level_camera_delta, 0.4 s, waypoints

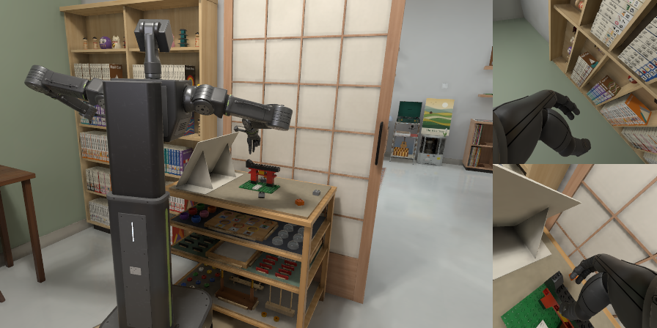R 36 368 1673, 1 100 1, 19 -1 98, 40, tips 12 13 104, 20 66 105, 5 66 105, -8 33 54, -18 32 48. L -880 232 1808, -34 71 62, 33 71 -62, 41, tips 13 -12 104, 20 -66 105, 5 -66 105, -8 -33 55, -18 -33 50. Base. Camera 578, 1 25 97, 100 -3 0

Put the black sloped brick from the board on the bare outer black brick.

R509506452499468501501t500500500i500499500m500500500r500500501l500501501 L500500500500500500501t500500500l501500500 B500500500
